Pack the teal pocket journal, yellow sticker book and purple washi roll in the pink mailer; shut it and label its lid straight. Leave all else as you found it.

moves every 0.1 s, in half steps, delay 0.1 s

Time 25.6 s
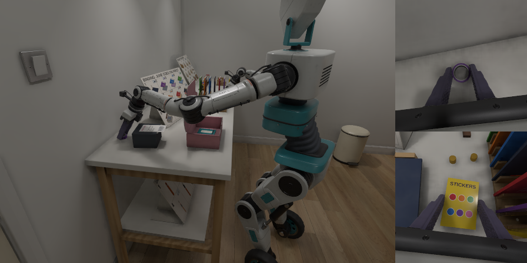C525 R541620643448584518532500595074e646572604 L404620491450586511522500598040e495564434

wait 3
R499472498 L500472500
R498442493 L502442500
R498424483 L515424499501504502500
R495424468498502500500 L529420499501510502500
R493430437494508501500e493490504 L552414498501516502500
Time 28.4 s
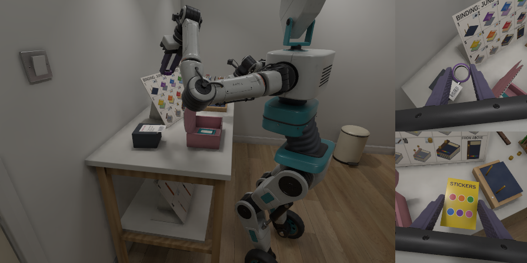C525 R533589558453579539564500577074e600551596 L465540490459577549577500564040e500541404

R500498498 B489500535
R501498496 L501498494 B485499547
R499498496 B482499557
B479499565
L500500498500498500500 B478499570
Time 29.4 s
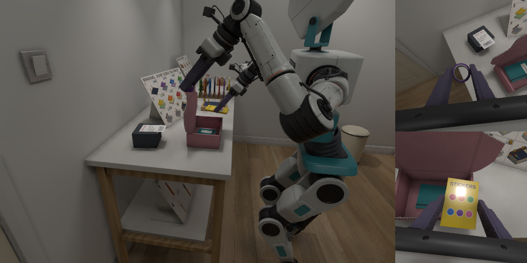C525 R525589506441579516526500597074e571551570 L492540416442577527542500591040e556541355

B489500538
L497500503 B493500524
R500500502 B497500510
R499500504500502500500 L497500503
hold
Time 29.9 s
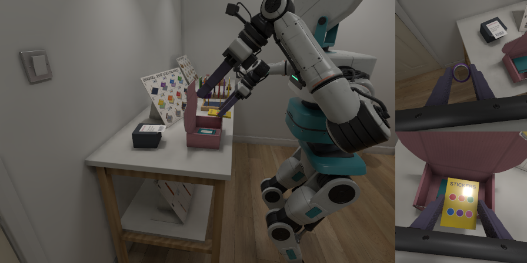C525 R526588494439579510516500599074e565551561 L503540401439577521532500595040e577541345

hold
L502500500500502500500
R502500500
hold
hold
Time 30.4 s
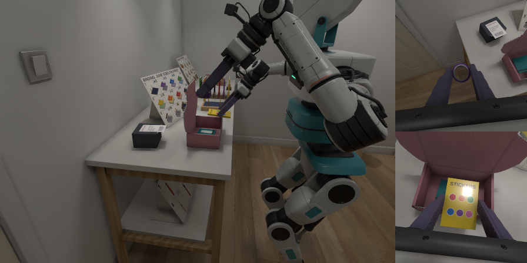C525 R526589494439579510516500599074e565551561 L502540402440577521533500594040e576541345

R476512498499500496500e499482504
R451528498498500491500e498462508
R433538498498498489500e498466508
R428544499498498491500
R447558497498498493500
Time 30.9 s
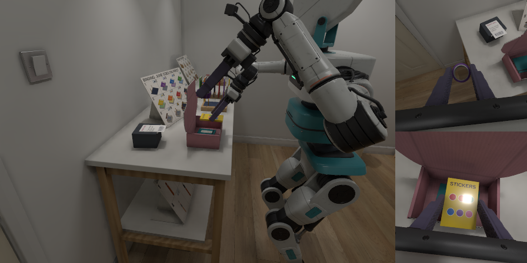C525 R515595494444582510516499599074e564545562 L502540401440577521533500594040e576541346

R474570498
R492566500
R500556500
R500546500
R500534500500500500513
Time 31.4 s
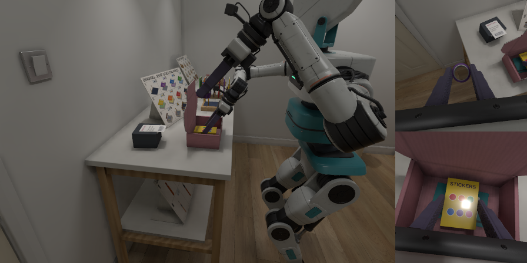C525 R510612494446584509516500599074e565553561 L502540402440577521533500594040e576541346

R500518498
hold
hold
hold
hold
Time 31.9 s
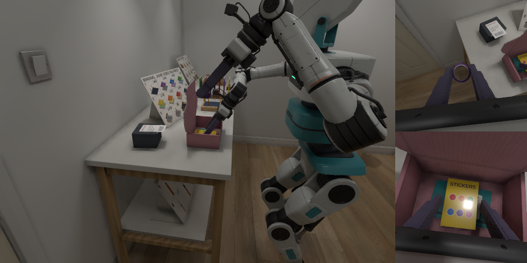C525 R510615493446584509516500599087e565556560 L502540401440577521533500594040e576541346

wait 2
R500468502 L502514525500504500500
R501434504499500498500 L505532555499508498500
R503418523496494491500 L507548580497510497500
R503418548494486482500 L508556596497512495500
R505434580492478473500 L510560605499514496500
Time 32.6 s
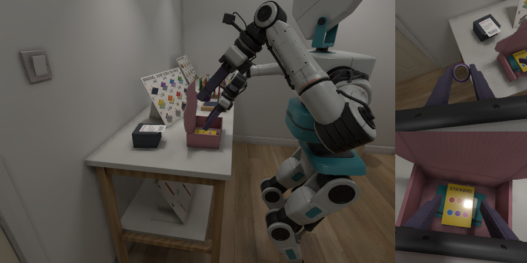C525 R510604495448585507514501599087e565550563 L503546412442578523538501593040e572543348

R508454605493472468500 L510562605499514496500
R507460617499466469500 L510562605497514495500
R502458618508462477460 L509562607497516495500
R496454612515456489500 L510562605499516496500
R490452600517448498460 L511562606499514496500
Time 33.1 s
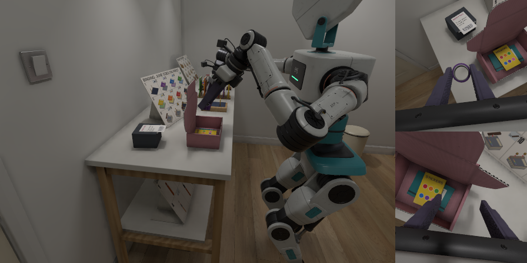C525 R511589523471596494486502599087e577541583 L505563441449581528550501587040e557551362

R483454578515442506460 L511562606499514496500
R479462554510440509500 L510562605499514498500
R476468531504438509500 L510562603499514498500
R477472517501438506500 L510562603499514496500
R480476507498438501500 L509558601499514496500
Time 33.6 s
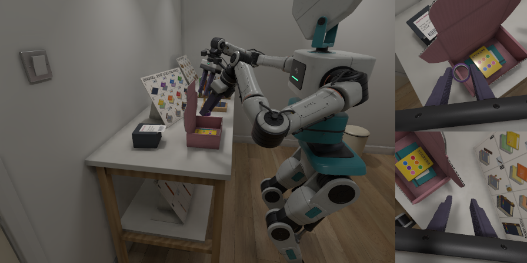C525 R506577542471595488437490577041e584537590 L508581470456584533561501579040e547559382

R480476499497438497500 L508554595499514498500
R481480495496440493500 L506544576499512498500
R483482492496444491500 L506532553500508498500
R487488493498454491500 L502516527
R491492494499468494500
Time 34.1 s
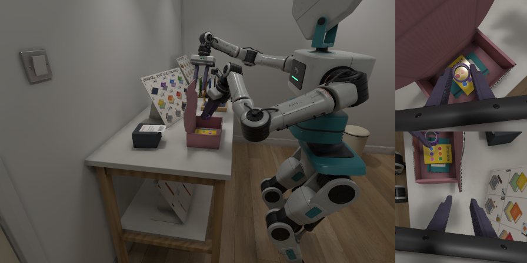C525 R501571542487595471405497531041e577534582 L509594493463586536569500572040e543564400

R496496499499484496500 L500500500500500500500
R498498500
hold
R500500500502500500500
L499504498
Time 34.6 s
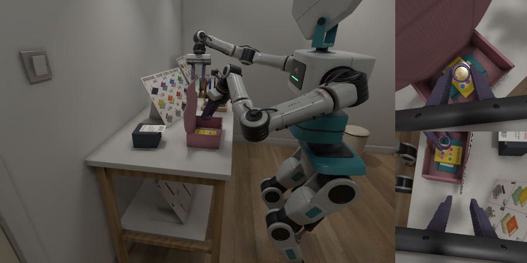C525 R499570541496595469401501516041e572531575 L510595494463586536570500572040e543564401

L499528498
L499556498
L498566500
L500564500
L500550500
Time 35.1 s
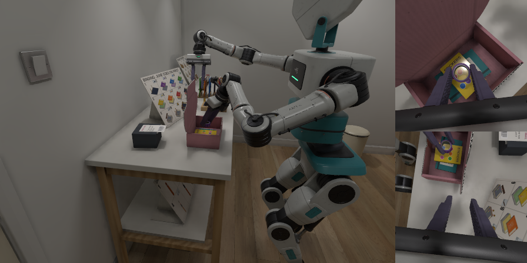C525 R500570541495595470401500516041e572531575 L509605494463586536570500572040e546569399

L500536500500502500515
L500518500
hold
hold
L500500500
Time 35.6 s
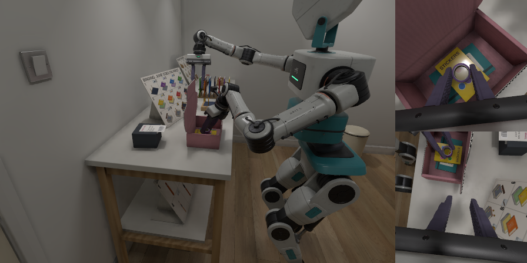C525 R500570541495595470401500516041e572531576 L509613494463586536570500571040e548573398

hold
hold
hold
L500470500
L500440498
L499416485503510503500
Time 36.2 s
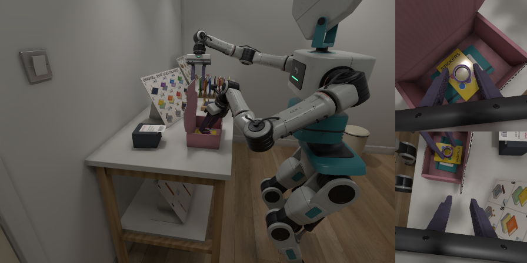C525 R499570541495595470401500516041e572531576 L509609494463586536570500571055e547571398

L498406467507522506500
L493408443510534509500
L493414426512544509500
L489418419509546504500
L483420418500542498486
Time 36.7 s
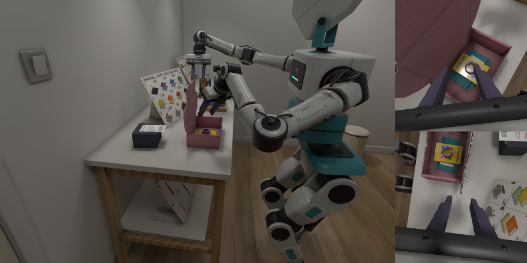C525 R500570541495595470401500516041e572531576 L508584480470580552587500549055e548562382

R500500500 L470426419489540493500
L461432423478542490500
L451448437467542490500
L443468455460540494500
Re500500500 L441490473457540500500e465414592
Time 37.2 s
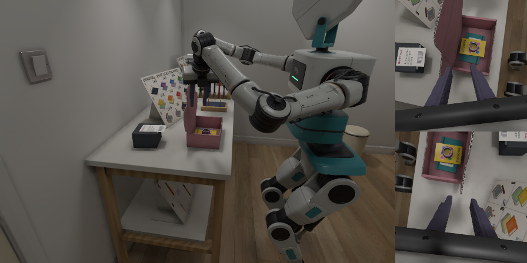C525 R500570541495595470401500516041e572531576 L498567460496590544599498511041e546547380

L442502484458536504500e478414589
L451506490466528506500e490428576
L462506495476520506500
L478504497486510505500
hold
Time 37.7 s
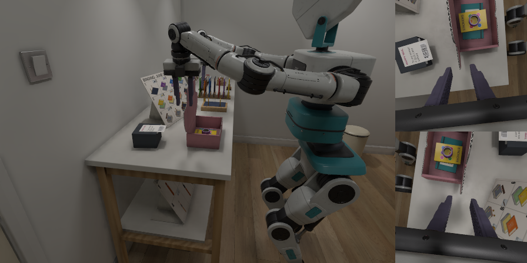C525 R500570541495595470401500516041e572531576 L486567457503599516599500483041e540527403

hold
L498502500
hold
R500504498 L500506500
R499522494 L501524504
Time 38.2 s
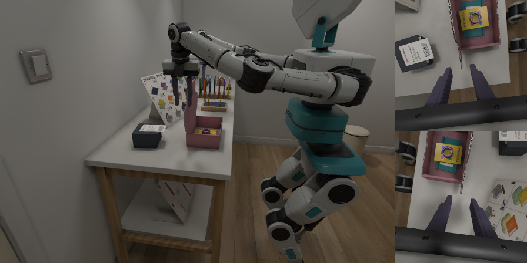C525 R500570541495595470401500516041e572531576 L485567457502599515599500484041e540527403

R497542489 L502544509
R496554485 L502556511
R496554483 L500556508
R497550485 L501550506
R497542487 L502544507
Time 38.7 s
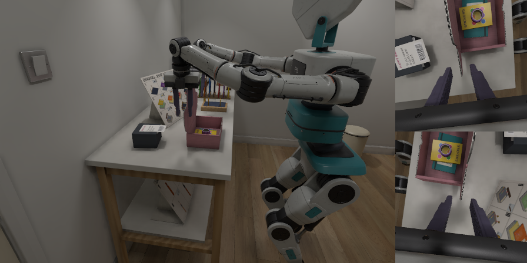C525 R499582537496595470401500516041e572537576 L486580459502599515599500484041e539533402

R500524492 L501526504
R501508496 L500508502
L500500500
R500500500500500500460 L500500500500500500460
hold
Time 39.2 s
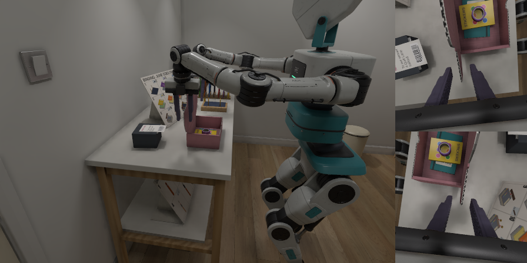C525 R499587536495595470401500516041e572540576 L486584459502599515599500484041e539536401

hold
hold
hold
hold
hold
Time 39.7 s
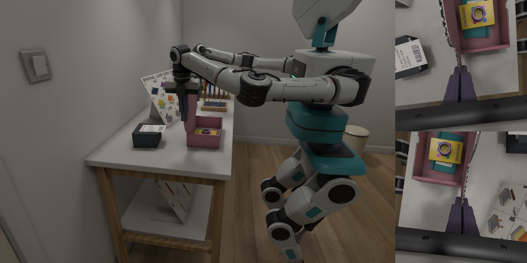C525 R499587536496595470401500516002e572540576 L486584459502599515599500484003e539536401

hold
R508500500500516502500 L506500501500486500500
R519500496500532502500 L514500501500468500500
R527500492500544502500e539502544 L520500503501456502500
R530500489500554502500 L524500502502448500500
R531500483500558502500 L526500504502442500500
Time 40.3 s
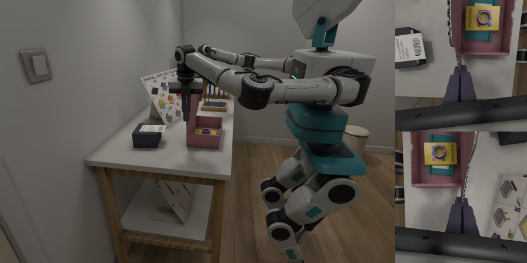C525 R502587535488595472407499537002e578541583 L488584459498599516600502504002e540538396

R527502480497560503500 L525502506501440502500
R526502477499560506500 L527502509503440505500
R523502475498560508500 L526504510505440505500
R521504474496560507500 L526504512507442506500
R517506471496560509500 L523506514507442506500
